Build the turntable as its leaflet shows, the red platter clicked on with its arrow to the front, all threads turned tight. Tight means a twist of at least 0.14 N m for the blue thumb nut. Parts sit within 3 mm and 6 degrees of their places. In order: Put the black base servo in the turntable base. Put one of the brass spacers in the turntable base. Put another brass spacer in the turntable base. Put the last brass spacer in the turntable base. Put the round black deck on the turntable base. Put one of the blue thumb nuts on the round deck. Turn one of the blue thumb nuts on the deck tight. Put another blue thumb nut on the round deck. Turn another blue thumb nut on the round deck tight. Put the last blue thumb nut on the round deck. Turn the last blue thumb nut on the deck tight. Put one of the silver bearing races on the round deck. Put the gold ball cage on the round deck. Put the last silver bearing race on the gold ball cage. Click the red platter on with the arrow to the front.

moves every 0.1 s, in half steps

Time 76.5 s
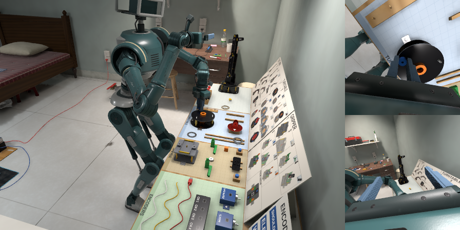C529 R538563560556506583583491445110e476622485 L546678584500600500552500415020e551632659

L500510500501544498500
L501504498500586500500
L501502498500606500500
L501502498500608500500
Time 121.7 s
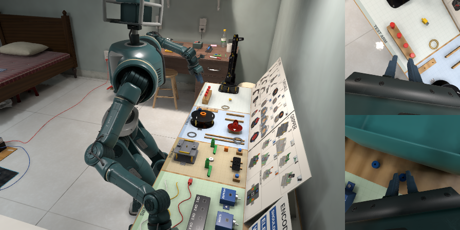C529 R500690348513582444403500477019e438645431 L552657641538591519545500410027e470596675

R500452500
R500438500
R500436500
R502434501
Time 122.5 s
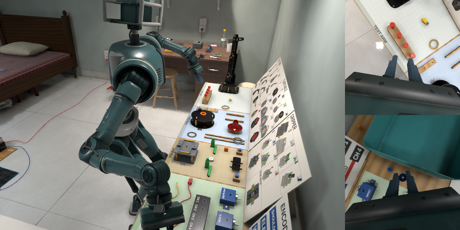C529 R501661349517582445404500471019e436637425 L552657641538591519545500410027e470596675

R552468567502472501500
R564488581502470501500
R569498588500472500500
R568502590501474498500
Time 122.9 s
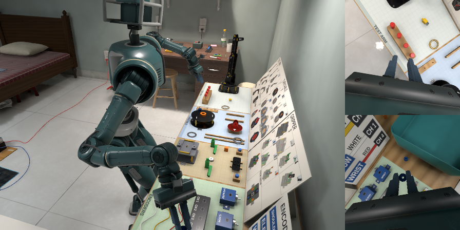C529 R514657366528582449413499451019e436637426 L552657641538591519545500410027e470596675

R570502591503472499500
R569502593503472499500
R566502594500474500500
R561500595500474500500
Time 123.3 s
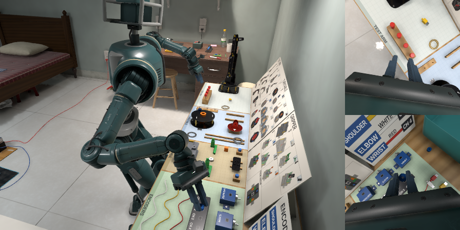C529 R529657386537582456424499435019e439638424 L552657641538591519545500410027e470596675

R557500597503474499500
R553502600503472499500
R548502601500472500500
R543500606500470500500e527484481
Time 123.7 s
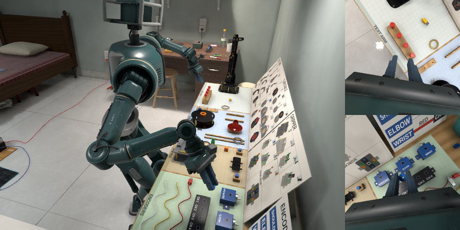C529 R541657408545582465439499421019e445636421 L552657641538591519545500410027e470596675

R538500607503470499500e530482480
R533500611503470499500e535482479
R528500611501470498500
R524500611500470500500
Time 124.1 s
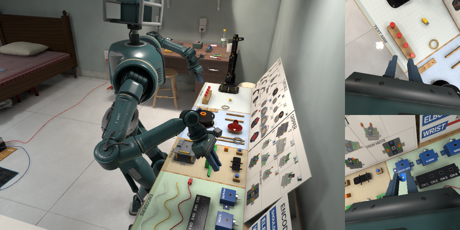C529 R548657432552582476459500409019e453632416 L552657641538591519545500410027e470596675

R523500612502470501500
R521500611503470499500
R519500610503472499500
R519500610502472501500
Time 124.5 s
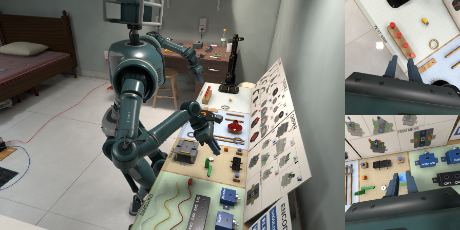C529 R552657457556582488479500402019e468630414 L552657641538591519545500410027e470596675

R517500614500470500500
R513498614501470498500
R507498615503470499500
R503500615502470501500
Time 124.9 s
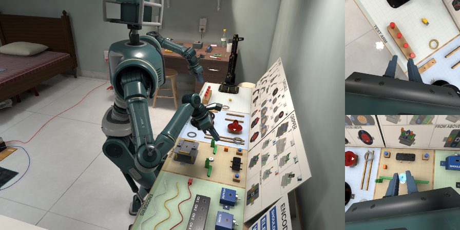C529 R555657482557582501502500400019e485642424 L552657641538591519545500410027e470596675

R499500615500472500500e572538563
R494500614501474498500e578512549
R488500613503476499500e582490543
R483500610502476501500e583480544
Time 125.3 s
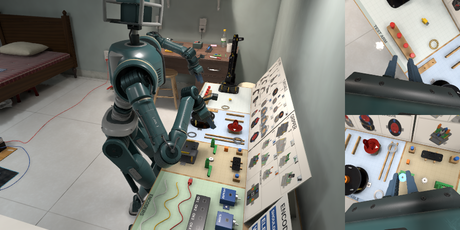C529 R554657507556582512522500402019e502646436 L552657641538591519545500410027e470596675

R477500612502474501500e584476551
R474500610502476501500e581472556
R474500610502476501500e580464562
R472500609502476501500e570468570
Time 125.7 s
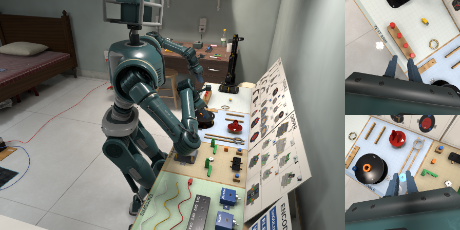C529 R548657532553582522539499408019e520640449 L552657641538591519545500410027e470596675

R472500609502474501500e562470577
R473502607502472501500e546480577
R475508599502472501500e527494573
R478528582502474501500
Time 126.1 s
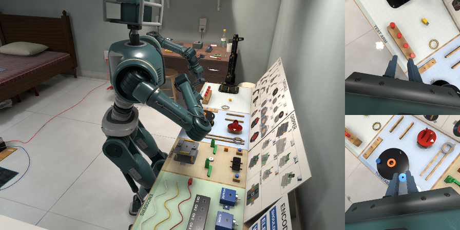C529 R542658555547582533557500418019e530636467 L552657641538591519545500410027e470596675

R484548560502476501500
R490552533502482501500
R496540511500488500500
R500522500500494500500
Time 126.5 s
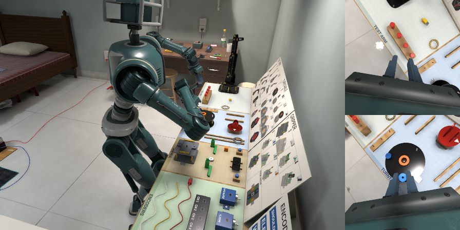C529 R540668564542582539568500427019e529639470 L552657641538591519545500410027e470596675

R499508497
hold
hold
R505512496
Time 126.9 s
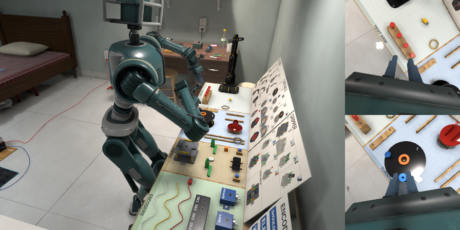C529 R540669563542582539569500427019e529639469 L552657641538591518545500410027e470596675

R508524491500502500500
R508522491501502498500
R506514494501502498500
R502510497
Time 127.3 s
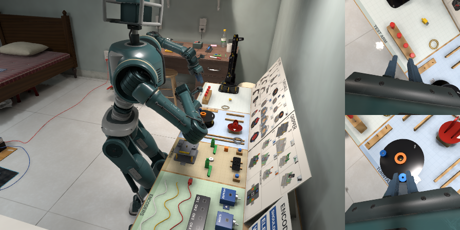C529 R542673562543581539568500426019e527641467 L552657641538591519545500410027e470596675

R500508500
R499506502
R499504502
R500502500
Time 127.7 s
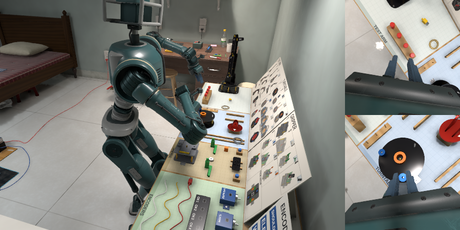C529 R542675562543581539568500426019e526641466 L552657641538591519545500410027e470596675

hold
hold
R500504500
R500508500
R500506500
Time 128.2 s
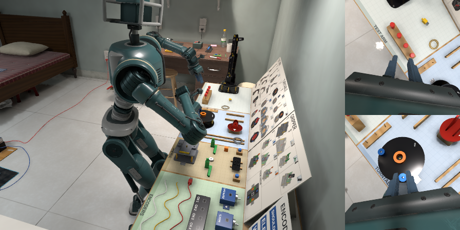C529 R542676562543581539568500426019e526642466 L552657641538591519545500410027e470596675

hold
hold
R500500500500500500514
hold
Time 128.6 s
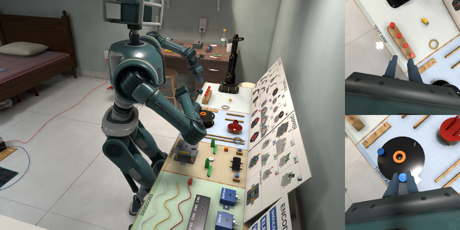C529 R542676562543582539568499426024e526642466 L552657641538591519545500410027e470596675

R500500500
hold
R500500500498500503500
R500502500492500509500
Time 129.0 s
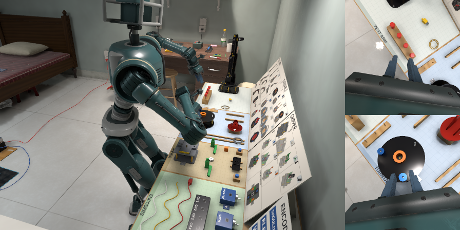C529 R542676562542582538568500426033e526642467 L552657641538591519545500410027e470596675

R500504500487500515500
R498504499481500521500
R498504496479500525500
R499504497476500525500
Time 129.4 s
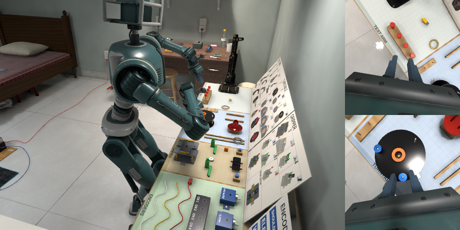C529 R541677561529592527568500426033e530639472 L552657641538591519545500410027e470596675

R498504499476500525500
R497502498476500525500
R498502496479500525500
R498502499480500523500
